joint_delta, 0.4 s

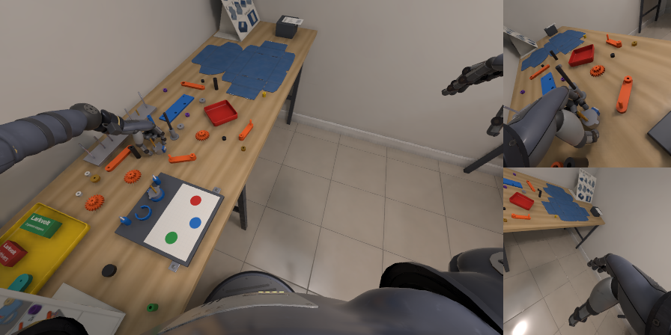R joints 44 123 -38 119 110 -51 8, 379 -479 1128, 0 0 -100, 100 0 0, 96, tips 15 -12 123, 21 106 124, 4 106 125, -13 107 122, -28 104 102. L joints 81 41 -111 55 -37 44 128, 638 264 825, -17 -18 -97, -73 69 0, 29, tips 15 -16 124, 15 -77 125, 6 -43 74, -10 -40 66, -21 -39 59. Torso joints 695. Base. Camera 121 -10 1394, 55 -8 -83, -14 -99 0

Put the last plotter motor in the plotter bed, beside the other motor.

Rt500500500 L500500500500500499500493t500495500i500505500m500500499r500500500l500500500 B500500500
